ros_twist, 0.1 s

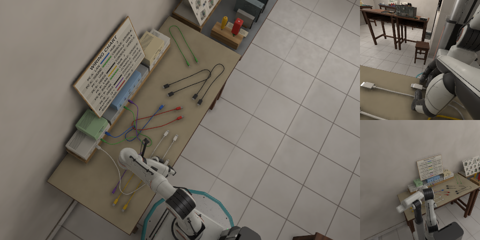R 333 -217 -1, -5 -44 -90, -99 11 0, 13, tips 25 42 155, 25 91 157, 9 61 105, -14 57 94, -30 56 85. Base. Camera 135 172 1973, 13 -31 -94, -85 -52 6

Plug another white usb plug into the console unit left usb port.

twist: {linear: {x: 0.000, y: 0.000, z: 0.000}, angular: {x: 0.00, y: 0.00, z: 0.00}}
gripper: {position: 0.010}
thumb: {thumb_x: -0.006, thumb_y: 0.021, thumb_z: -0.001}
index: {index_x: 0.000, index_y: -0.023, index_z: 0.002}
middle: {middle_x: 0.000, middle_y: 0.000, middle_z: 0.000}
ring: {ring_x: 0.000, ring_y: 0.000, ring_z: 0.000}
little: {little_x: 0.000, little_y: 0.000, little_z: 0.000}
cmd_vel: {linear: {x: 0.000, y: 0.000}, angular: {z: 0.00}}
